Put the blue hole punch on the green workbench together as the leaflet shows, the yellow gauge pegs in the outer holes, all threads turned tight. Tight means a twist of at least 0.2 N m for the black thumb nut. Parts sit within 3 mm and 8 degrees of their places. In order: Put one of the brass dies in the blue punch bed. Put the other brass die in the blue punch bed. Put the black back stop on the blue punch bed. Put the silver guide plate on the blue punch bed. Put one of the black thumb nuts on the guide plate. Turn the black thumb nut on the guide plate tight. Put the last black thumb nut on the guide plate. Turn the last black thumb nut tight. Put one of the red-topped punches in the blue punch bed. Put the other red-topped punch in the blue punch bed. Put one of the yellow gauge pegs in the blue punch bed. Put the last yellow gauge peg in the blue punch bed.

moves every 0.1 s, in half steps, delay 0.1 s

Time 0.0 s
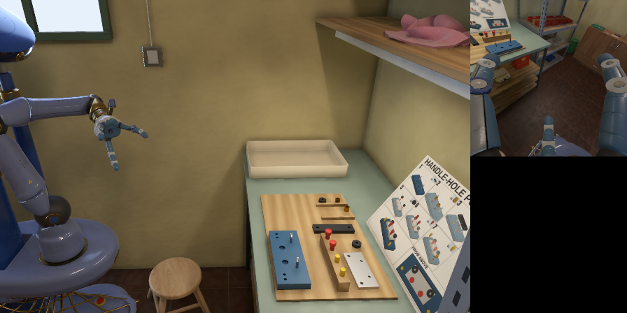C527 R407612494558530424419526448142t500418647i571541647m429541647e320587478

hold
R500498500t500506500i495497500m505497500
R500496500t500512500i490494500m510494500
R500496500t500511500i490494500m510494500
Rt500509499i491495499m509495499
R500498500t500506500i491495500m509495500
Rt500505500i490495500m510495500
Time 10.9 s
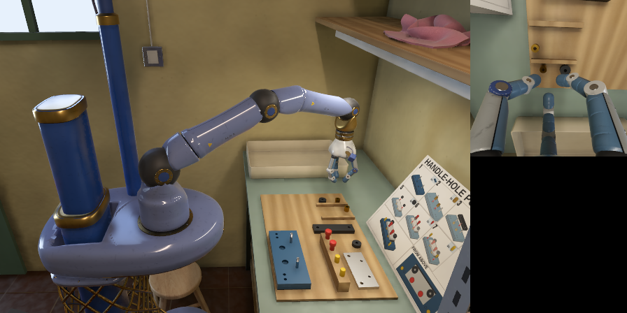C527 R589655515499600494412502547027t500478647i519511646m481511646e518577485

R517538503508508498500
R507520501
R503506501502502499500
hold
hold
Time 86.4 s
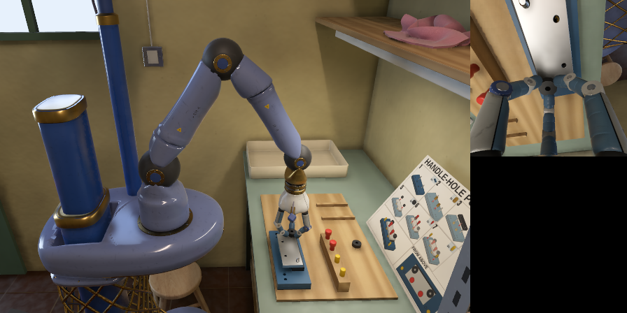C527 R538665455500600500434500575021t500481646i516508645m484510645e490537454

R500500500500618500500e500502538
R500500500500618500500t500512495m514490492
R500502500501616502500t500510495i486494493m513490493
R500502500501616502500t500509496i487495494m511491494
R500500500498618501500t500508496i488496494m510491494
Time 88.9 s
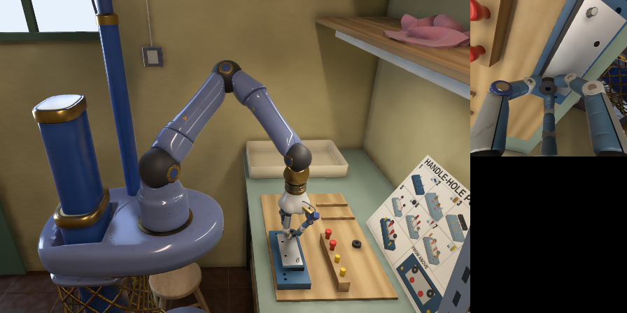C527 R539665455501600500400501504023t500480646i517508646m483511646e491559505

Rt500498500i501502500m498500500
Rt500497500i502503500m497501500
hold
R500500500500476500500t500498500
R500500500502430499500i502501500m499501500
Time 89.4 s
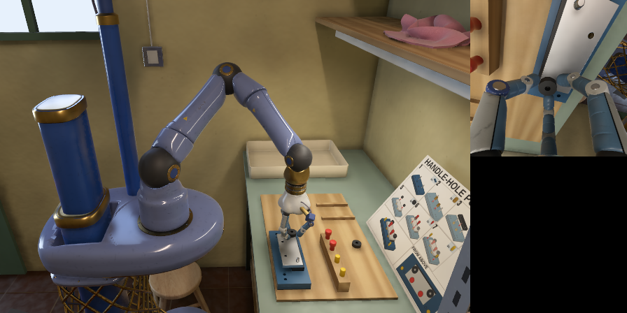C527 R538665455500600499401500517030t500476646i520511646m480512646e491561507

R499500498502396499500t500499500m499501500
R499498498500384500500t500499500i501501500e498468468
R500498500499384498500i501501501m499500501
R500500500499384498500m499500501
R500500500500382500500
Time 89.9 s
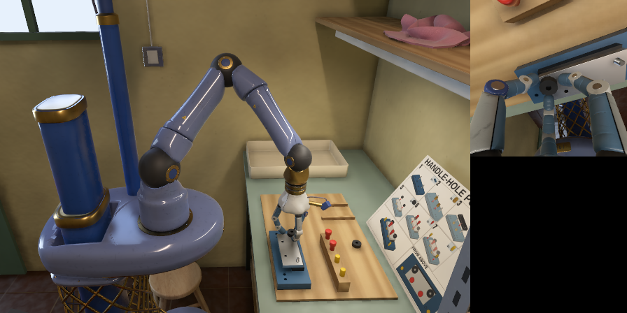C527 R538665455500600500432500427034t500475646i522512646m479513646e491553499

R500498500500382500500e499472461
R500498500500384500500
R500498500500384500500
R502498499502382499500
R500500500502382499500
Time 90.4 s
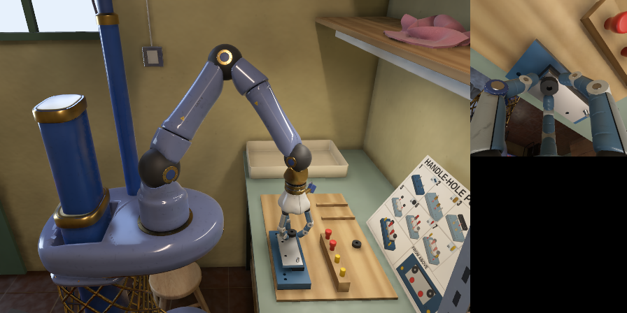C527 R538665455500600499525499403035t500475646i522513647m478513647e490545487

R500500500500384500500e500484462
R500498500500384500500
R500498500500384500500
R499498498500384500500
R500500500500384500500
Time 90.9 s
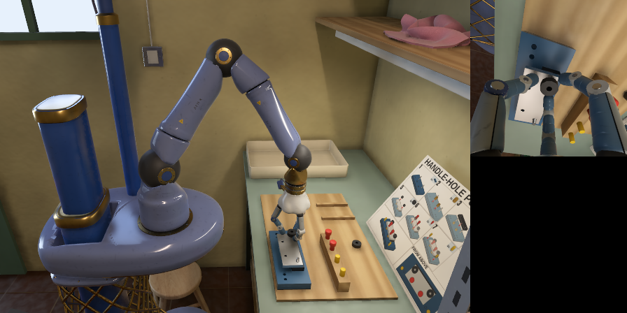C527 R538665455500600500598500480035t500475646i522513647m478513647e490540475

R500500500500382500500e501494471
R500500500500382500500
R500498500500384500500
R499498498500384500500
R499500498500384500500
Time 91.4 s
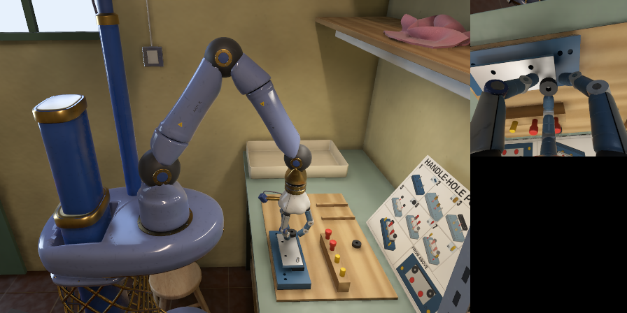C527 R538665455500600500551500586035t500475646i522513647m478513647e490538466

R500500500500384500500
R500500500500384500500
R500500500499384498500
R500500500499382498500e500498476
R498498501500382500500t500504500i495497500m505497500
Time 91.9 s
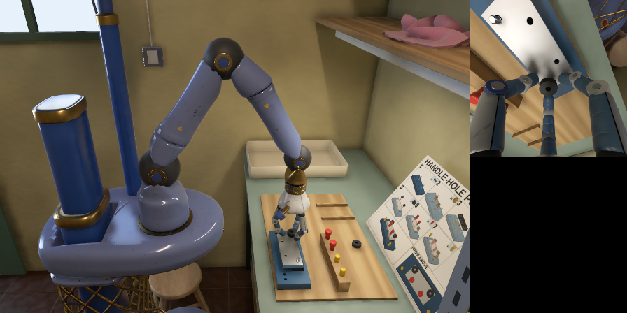C527 R538666455500600500445500584035t500475646i522513647m478513647e490537457

R498500501500384500500
R499500498500406500500t500504500i495497500
R499500498500452500500t500502499i496498498m504498498
R500500500t500510496i487493493m513493493
Rt500515493i481489489m520489489
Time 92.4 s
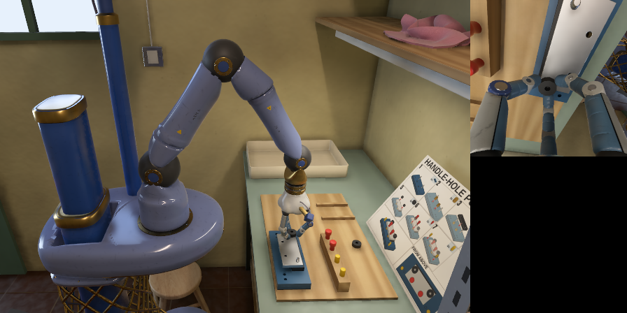C527 R538666455500600500402500522024t500479646i516510646m483510646e490537450

hold
R500498500500524500500t500514494
R500498500500570500500i484489490m517490490
R500498500500604500500
R500498500500616500500t500514493i483490490m517488490
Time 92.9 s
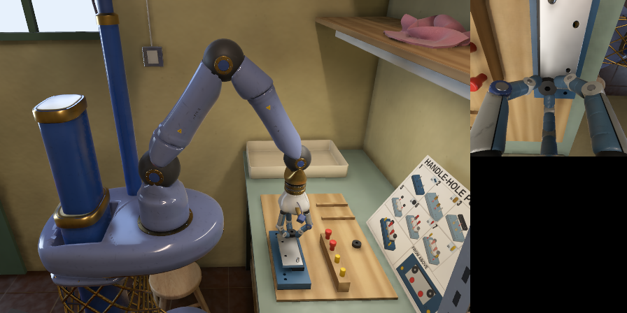C527 R538666456500600500416500554021t500481646i515508645m485510646e490537452

R500498500500616500500i483491491m516488491
R499498498500616500500t500513494i484491491m515488491
R499498498501618502500
R499498498501618502500t500512495i485491492m515488491e498504534
R499498498500618500500
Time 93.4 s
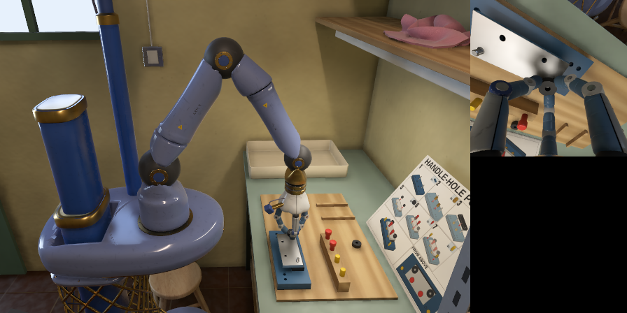C527 R538666456500600500511500599021t500481646i515509646m485510646e490537460

R499498498500616500500t500511495i486491492m514489491
R499498498500616500500t500510495i487491492m513489492
R497498499500618500500t500509496i488492493m512489493
R497500499501618502500m511489493e501508539
R497500499501616502500
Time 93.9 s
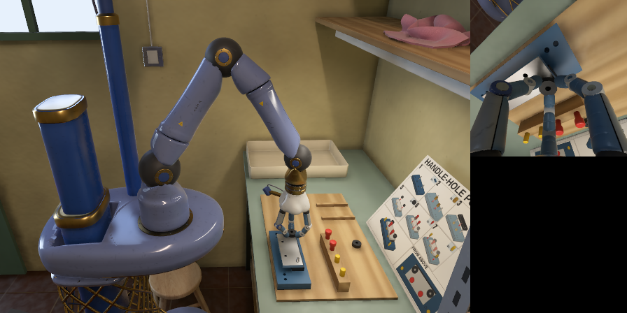C527 R539666456500600500594500533021t500481646i516509646m485510646e490539468

R497498499500616500500
R496500500500618500500
R496500500501618502500
R496500500501616502500e500518547
R496500500500616500500
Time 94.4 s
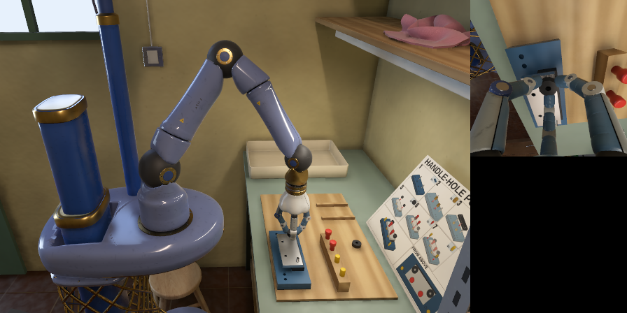C527 R539666455500600500579500438021t500481646i516509646m485510646e490542479

R496500502498618501500
R496500502501618502500
R496500502501616502500
R496500502500616500500e501530548
R497500504498618501500m510489493
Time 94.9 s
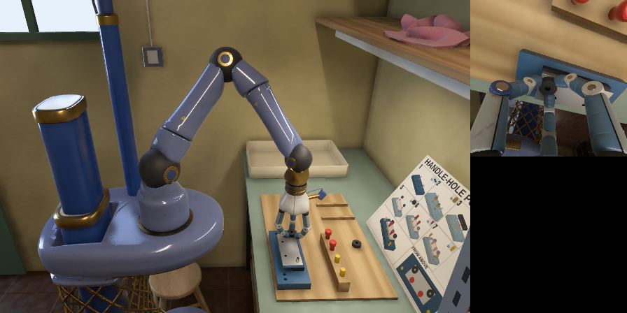C527 R538665455500600500469500405021t500481646i516509646m485510646e491547490

R499500503501618502500
R498500501501616502500
R498500501500616500500t500506498i492496497m506493497
R499500503498618501500t500501500i499500500m501500500e500540542
R501500502501596502500t500499500i501500500m500501500
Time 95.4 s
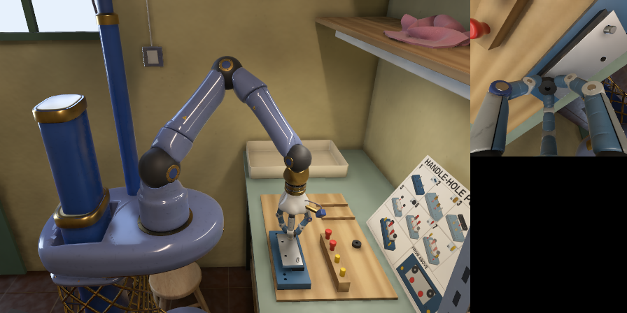C527 R538665455500600500403500475021t500480646i516509646m485509646e491556502

R500502500500548500500i501501500m499501500
Rt500498499i501501499m498500499
Rt500497500i502502500m497500500
R500500500t500497500i503502500m496501500
R500500500501488502500t500499500m497501500
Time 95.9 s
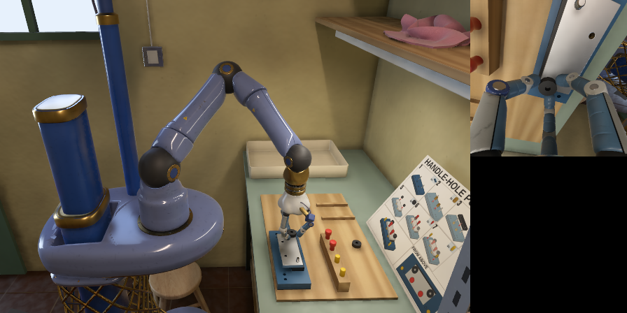C527 R538666455500600500402500519028t500477646i519510646m482512646e491560506

R500500500500446500500t500499500i502502500m497501500
R500500500500404500500e497474475
R500498500500386500500t500499500i501501500m498500500
R500498500500382500500
R499498498500382500500
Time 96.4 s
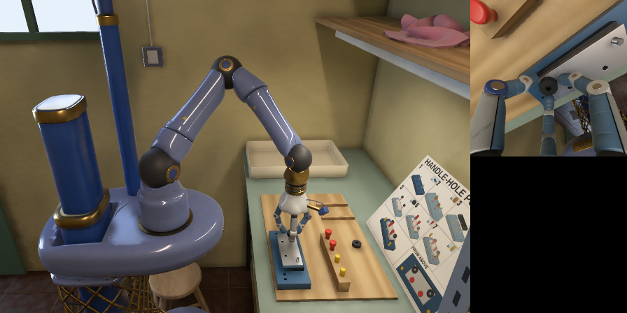C527 R538666455500600500414499449034t500475646i521512646m479513646e491555501

R499498498502384499500e499470461
R500498500502384499500
R500500500499382498500
R500500500499382498500
R500498500500384500500
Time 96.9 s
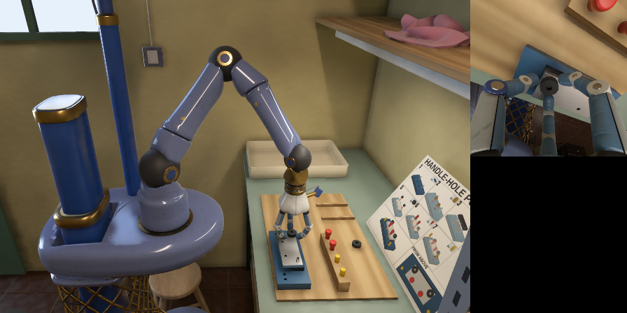C527 R538666455500600499508499400034t500475646i522512646m478512646e490547489

R500498500500384500500e502482462
R500498500500382500500
R500500500500384500500
R500500500500384500500
R500498500500384500500
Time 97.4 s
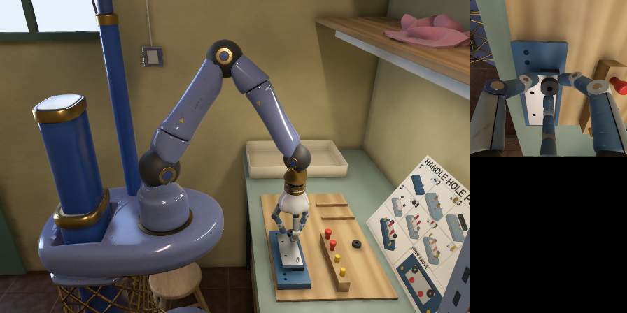C527 R538666455500600499593500463034t500475646i522512646m478512646e490541478

R500498500501384502500
R500500500500382500500e502494468
R500500500500382500500
R499498498500384500500
R499498498500384500500
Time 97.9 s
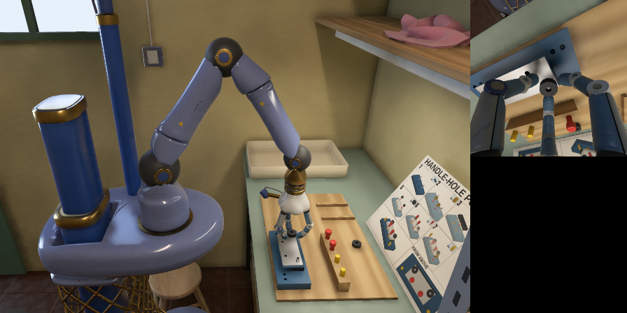C527 R538666456500600500574500568034t500475646i522512646m478512646e490538468

R500500500500384500500
R500500500500384500500
R500500500500384500500
R500498500500384500500e500498476
R500498500500382500500
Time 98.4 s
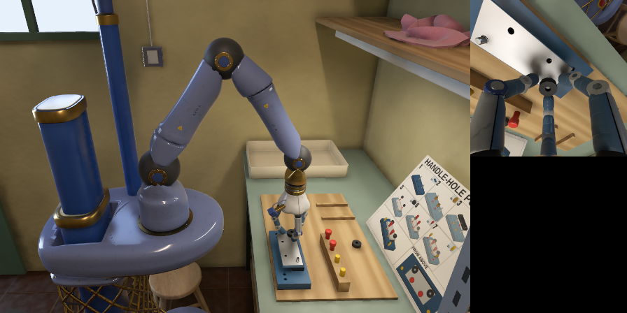C527 R538666455500600500472500596034t500475646i522512646m478512646e490537458

R500500500500382500500t500502500i498499500m502499500
R499500498499384498500t500504500i496498500m503498500
R499500498499396498500
R500500500500438500500t500504500i496498500m503498500
Rt500502499i497498499m503498499
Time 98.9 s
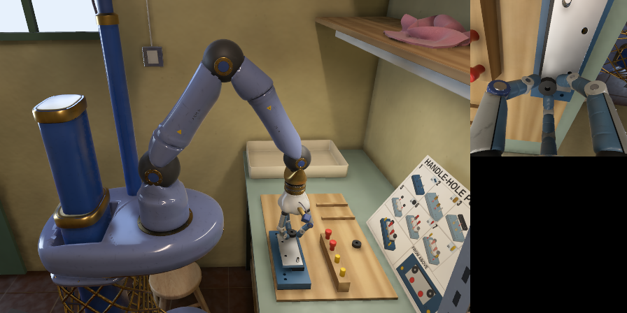C527 R538666455500600499403500526028t500478646i518511646m481511646e490537450

R498500501500498500500t500513494i483490491m517490491
Rt500515493i482489489m519489489
R500498500500512500500t500517492i481489488m521489488
R500498500500554500500t500516492i483490489m518489489
R500498500502596499500t500515493m517489490
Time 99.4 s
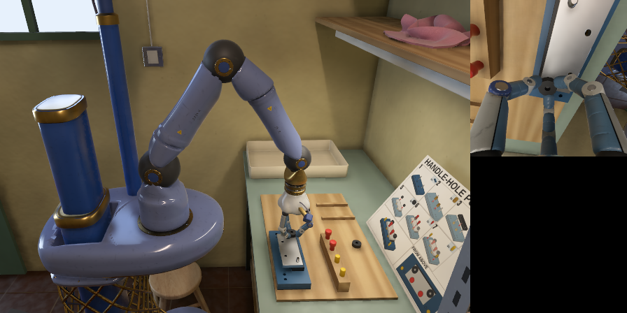C527 R538666456500600499405500531021t500481645i515509645m484510645e491537450

R500498500502616499500m517488489e498498534
R500498500501618502500t500517491i481488487m519487487
R500498500501616502500t500518490i479487486m522486485
R499498498500616500500t500519490i478487485m522485485
R499498498500618500500
